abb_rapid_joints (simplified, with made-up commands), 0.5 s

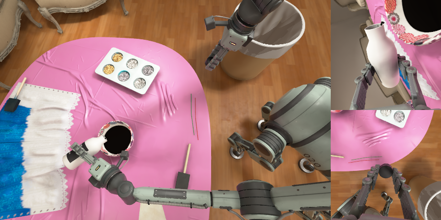R joints 82 -5 -88 74 -106 79 -132, 546 207 237, 18 16 -97, 54 -84 -4, 35. L joints 17 36 35 48 82 -32 10, 615 757 130, 90 29 -31, -34 4 -94, 55. Torso joints 212. Camera 360 547 732, 28 -19 -94, -63 -77 -4
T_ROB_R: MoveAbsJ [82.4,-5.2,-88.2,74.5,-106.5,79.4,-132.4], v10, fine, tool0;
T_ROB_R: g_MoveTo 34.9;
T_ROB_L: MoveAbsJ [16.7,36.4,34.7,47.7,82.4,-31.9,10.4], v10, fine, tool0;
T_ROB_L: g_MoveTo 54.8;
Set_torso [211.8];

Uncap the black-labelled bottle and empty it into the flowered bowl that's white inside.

T_ROB_R: g_MoveTo 24.0;
T_ROB_L: MoveAbsJ [16.5,36.3,33.3,49.1,81.5,-31.0,2.8], v30, fine, tool0;
T_ROB_L: g_MoveTo 45.0;
